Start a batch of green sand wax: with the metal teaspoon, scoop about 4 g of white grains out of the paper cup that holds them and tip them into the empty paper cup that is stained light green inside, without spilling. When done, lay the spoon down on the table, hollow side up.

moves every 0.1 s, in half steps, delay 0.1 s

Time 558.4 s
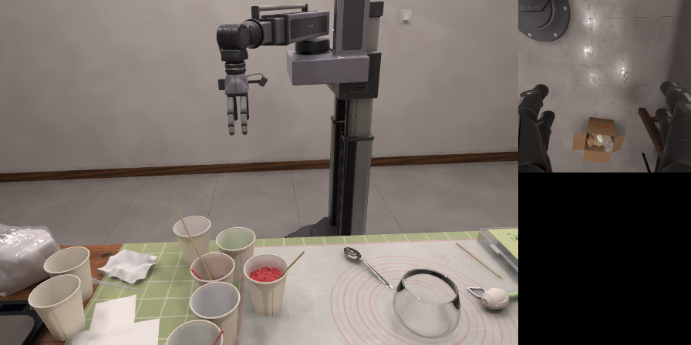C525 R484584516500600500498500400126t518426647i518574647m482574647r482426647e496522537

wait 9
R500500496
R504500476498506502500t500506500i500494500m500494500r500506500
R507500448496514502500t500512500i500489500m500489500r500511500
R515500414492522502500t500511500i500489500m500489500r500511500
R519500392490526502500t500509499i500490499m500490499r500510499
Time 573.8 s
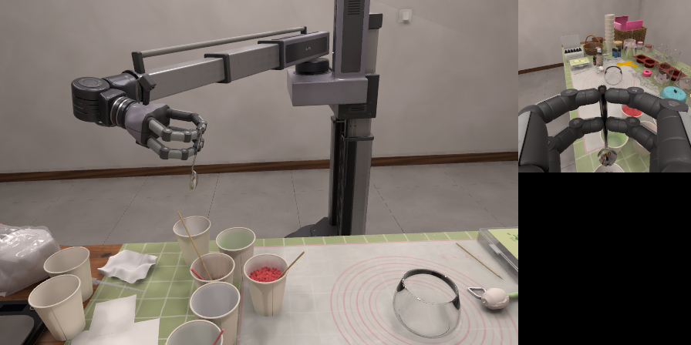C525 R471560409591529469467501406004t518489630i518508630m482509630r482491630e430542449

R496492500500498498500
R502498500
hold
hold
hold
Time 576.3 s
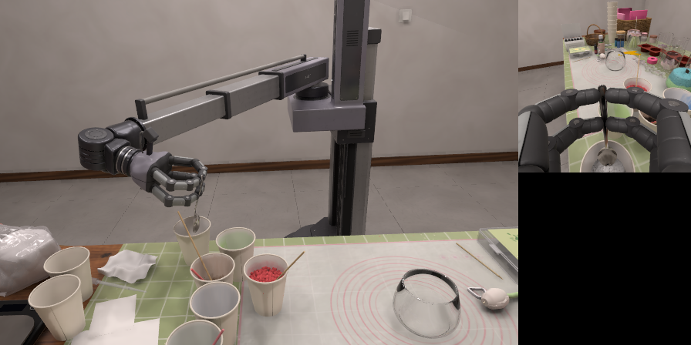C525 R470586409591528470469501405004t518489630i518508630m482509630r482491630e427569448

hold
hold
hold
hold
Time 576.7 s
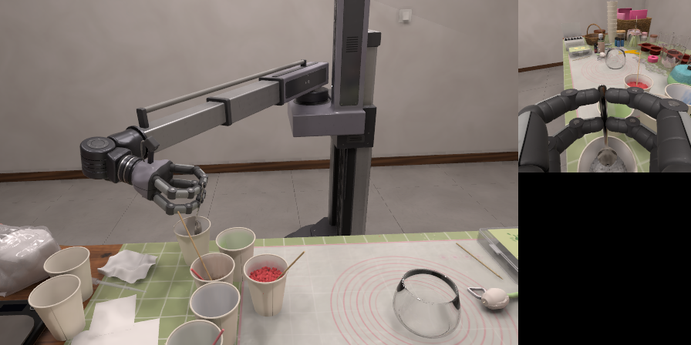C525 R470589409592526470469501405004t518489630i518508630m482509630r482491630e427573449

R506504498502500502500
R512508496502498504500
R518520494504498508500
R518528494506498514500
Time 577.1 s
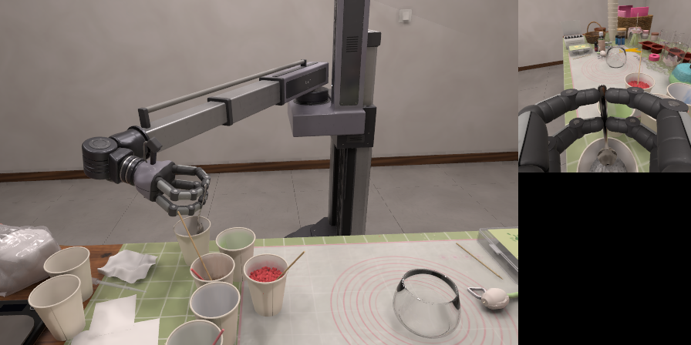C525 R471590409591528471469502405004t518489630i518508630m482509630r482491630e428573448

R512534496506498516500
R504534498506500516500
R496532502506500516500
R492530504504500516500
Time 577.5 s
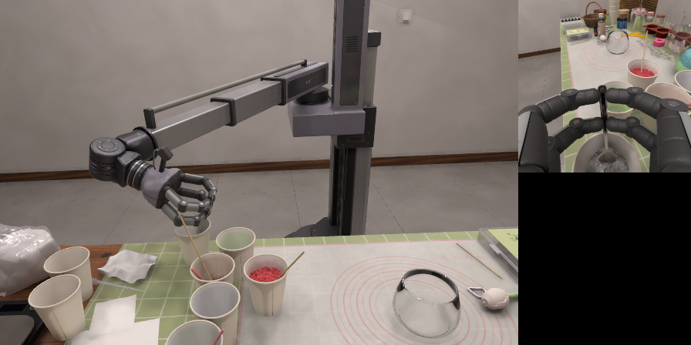C525 R473597408588540473470502405004t518489630i518508630m482509630r482491630e432573446

R488526504504500514500
R486522504504500512500
R486516504502500508500
R488510504502500506500
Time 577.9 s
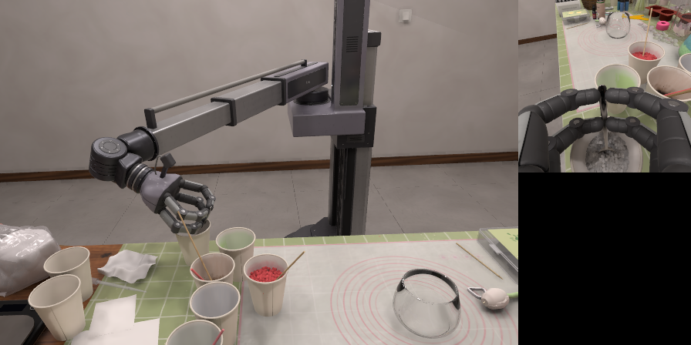C525 R471603409584548474470502405004t518489630i518508630m482509630r482491630e433573446

hold
R498502500
hold
hold
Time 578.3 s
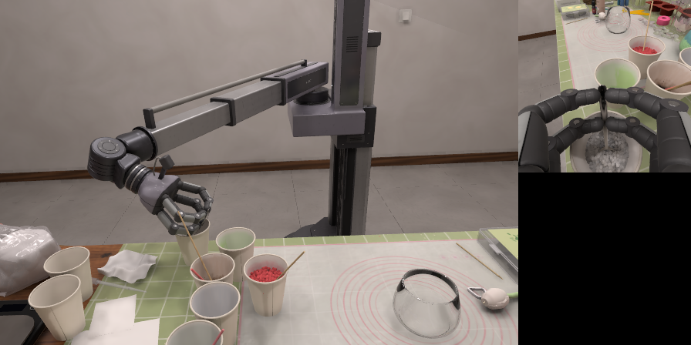C525 R470604410583550475470502405004t518489630i518508630m482509630r482491630e432573446

hold
hold
R498500500
Rt500503499i500492495r500506498
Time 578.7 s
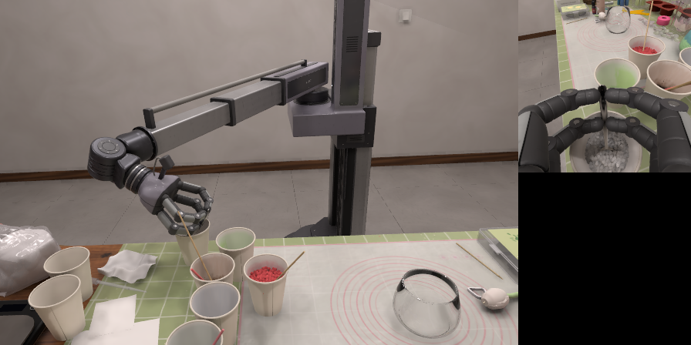C525 R470604409583550475469502405004t518489630i518508630m482509630r482491630e432573446

hold
hold
R500496500
R500484500e500484500
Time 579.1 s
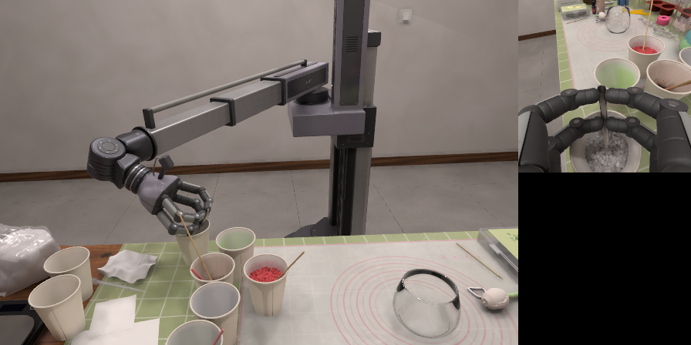C525 R469604410583550475469502405004t518488631i518508630m482508630r482491631e432573446

R500470500e500470500
R500462500e500464500
R500470500e500470500
R500486500
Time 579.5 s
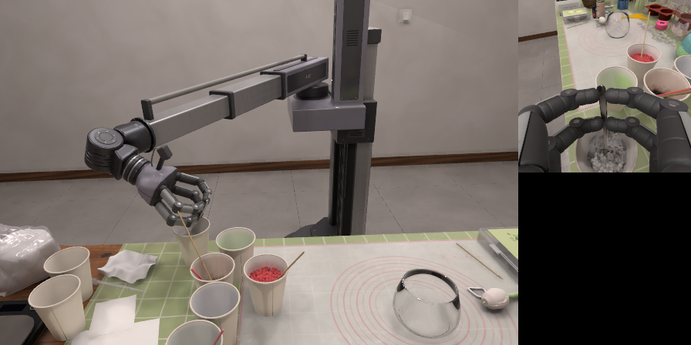C525 R469597409583550475469502405004t518488631i518508630m482508630r482491631e432568446

hold
hold
hold
hold
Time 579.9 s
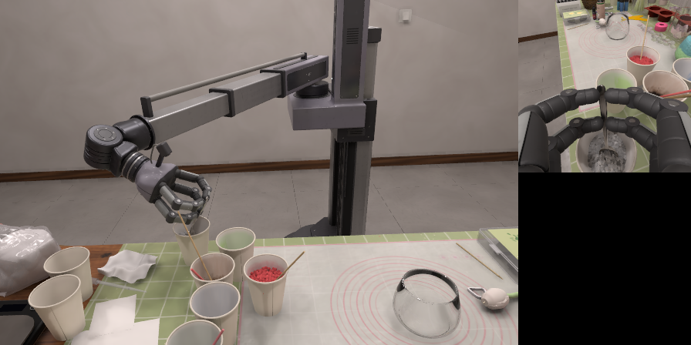C525 R469597409583550475470502405004t518488631i518508630m482508630r482491631e432566446

R502506500500500504500i500494496r500507495
R504514498502500508500
R508524498504500514500
R512530496506500516500
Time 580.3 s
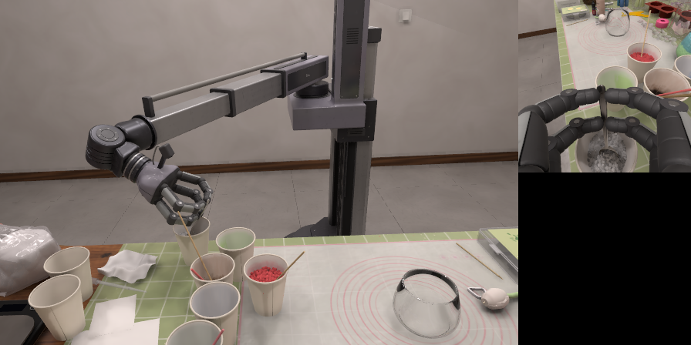C525 R470599409581553475469502405004t518488631i518508630m482508630r482491631e433566446

R510526498504500516500
R508520498504500512500
hold
hold
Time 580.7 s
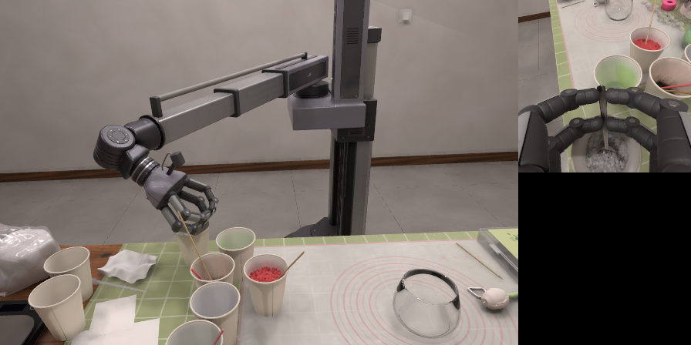C525 R472604409576561477469502405004t518488631i518508630m482508630r482491631e438566445

hold
hold
R500492500e500490500
R500476500e500476500
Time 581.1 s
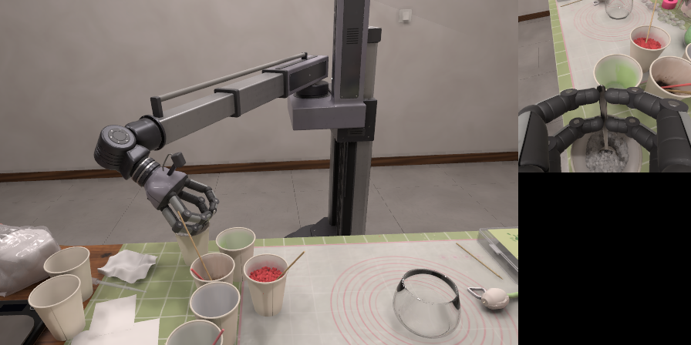C525 R472604409576561477469502405004t518488631i518508630m482508630r482491631e438566445

R500464500e500464500
R500462500t500504497i500494497m500496498e500464500
R500476500e500476500
hold
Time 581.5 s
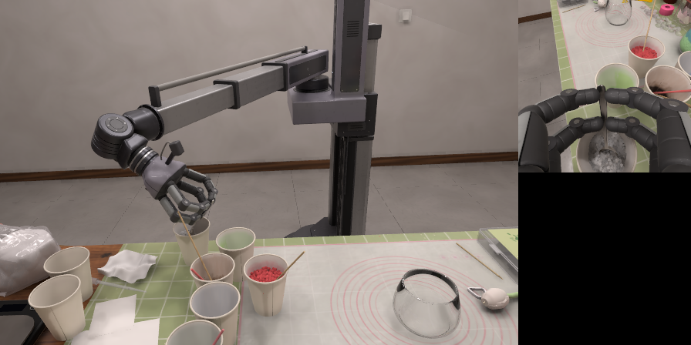C525 R472597409576561477469502405004t518488631i518508630m482508630r482491631e438560444

hold
hold
hold
R502506498500500504500
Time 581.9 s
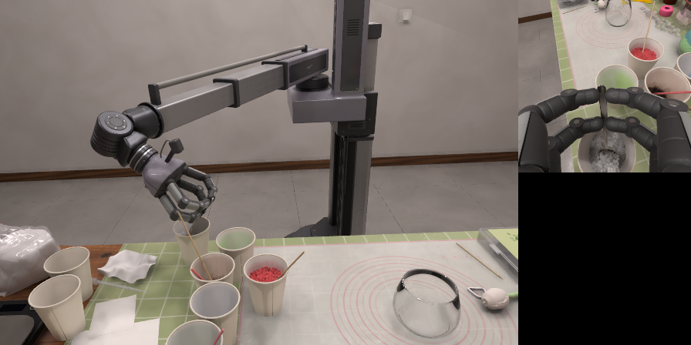C525 R472597409576561477469502405004t518488631i518508630m482508630r482491631e438559444

R506514498502500510500
R510524498504500516500
R512528496506500518500
R512526496506500516500
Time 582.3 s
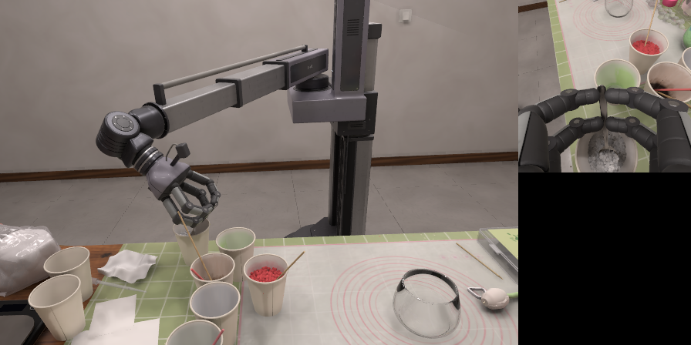C525 R473600409571567478469501405004t518488631i518508630m482508630r482491631e441559444

R510518496504500512500
R504510500502500508500
hold
hold
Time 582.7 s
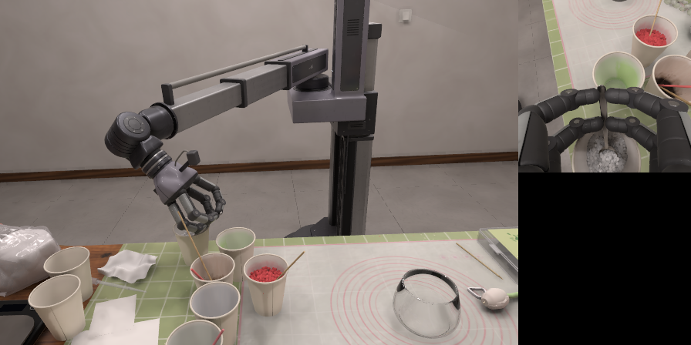C525 R474604408565573479469501405004t518488631i518508630m482508630r482491631e446559442

hold
R500496500
R500484500i500495498r500508495e500484498
R500470500e500472498
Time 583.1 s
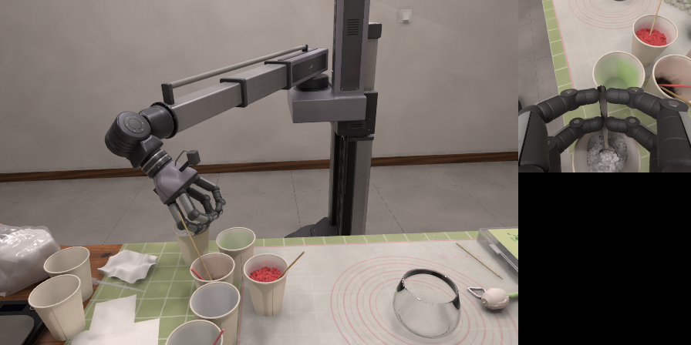C525 R474603408565573480469501405004t518488631i518508630m482508630r482491631e446559442

R500466500e500466498
R500474500e500474500
hold
hold
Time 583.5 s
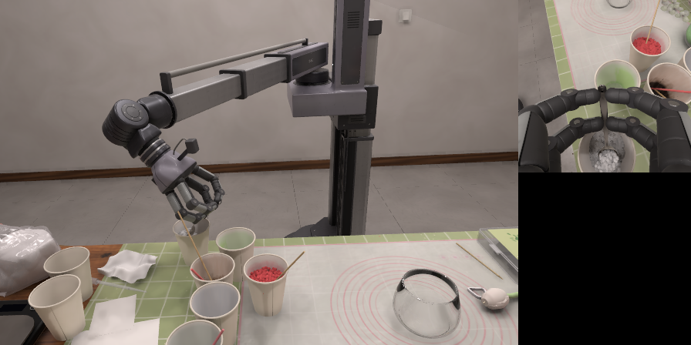C525 R474597408565573480469501405004t518489630i518508631m482509631r482491631e446553442

hold
R502506500502500504500
R506512498504500510500
R510522496504500516500
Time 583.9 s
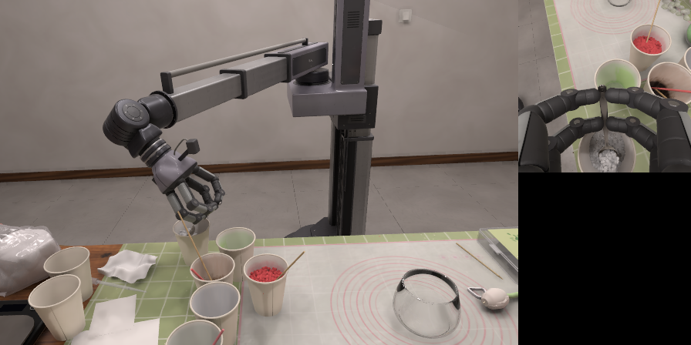C525 R474598408564574480469501405004t518489630i518508631m482509631r482491631e447553442

R512528496506500520500
R510526498506500518500
R508518498504500514500
R502508498502500508500
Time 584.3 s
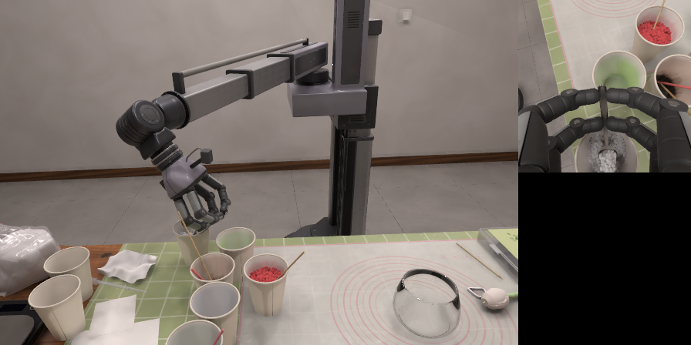C525 R476603408554582483469501405004t518489630i518508631m482509631r482491631e454553440

hold
R500500500
hold
hold
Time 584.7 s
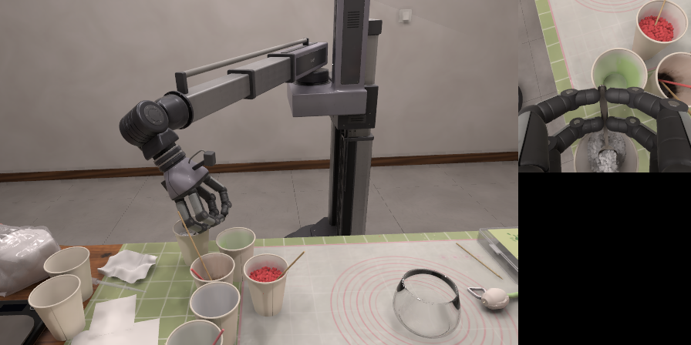C525 R476604407552584483469501405004t518489630i518508631m482509631r482491631e455553440

R500490500e500490500
R500474500e500474500
R500458500e500460500
R500452500e500454500
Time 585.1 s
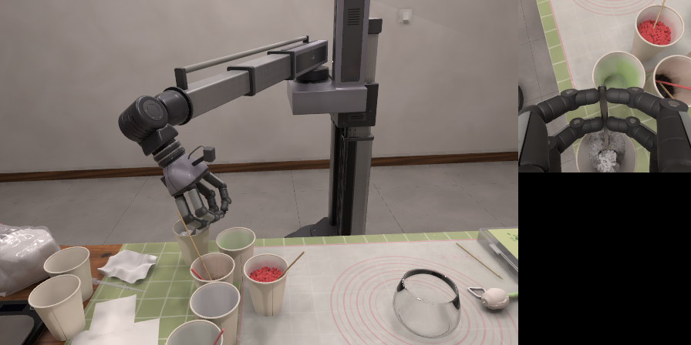C525 R476601407552584483469501405004t518489630i518509631m482509631r482491631e455550440

R500458500e500458500
R500472500e500472500
hold
hold
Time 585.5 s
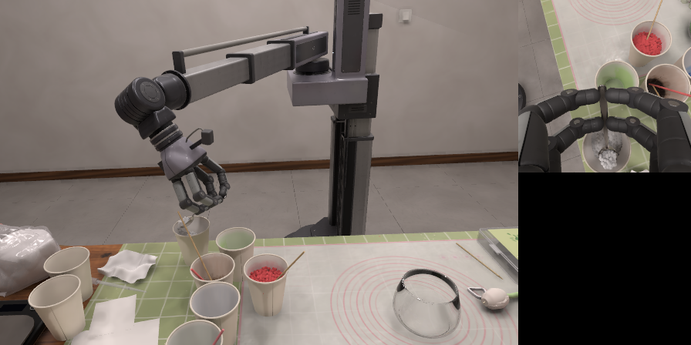C525 R476593407552584483469501405004t518489630i518509631m482509631r482491631e455542440

hold
hold
R504506500502500506500
R508514498504500514500
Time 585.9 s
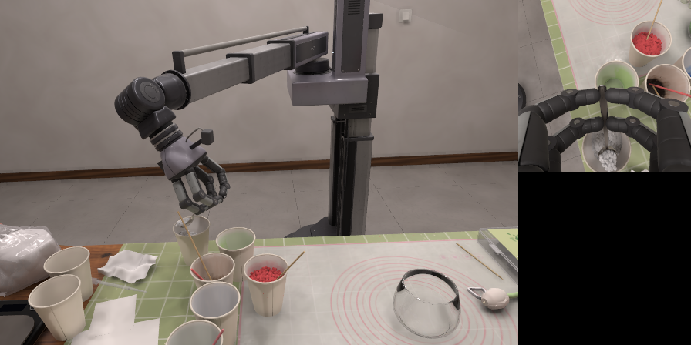C525 R476594407552584484469501405004t518489630i518509631m482509631r482491631e455542440

R516524496508500524500
R518530494510500532500
R518528494510500536500
R516524494510500536500
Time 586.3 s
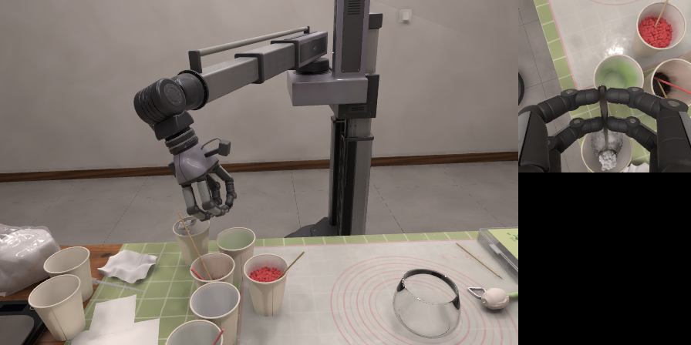C525 R479599407536593488469500405004t518489630i518509631m482509631r482491631e465542437

R514520496512500536500
R514516496512500536500
R516512494512500536500
R522506490510500534500t500503499i500494497m500494497r500508494
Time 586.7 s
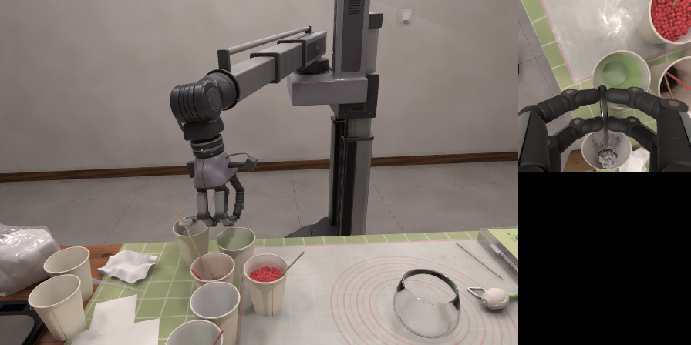C525 R481603406511599496469499405004t518489630i518509631m482509631r482491631e481542433

R536502480508500530500
R550498473506500522500
R558498469504500512500
R564500467502500506500
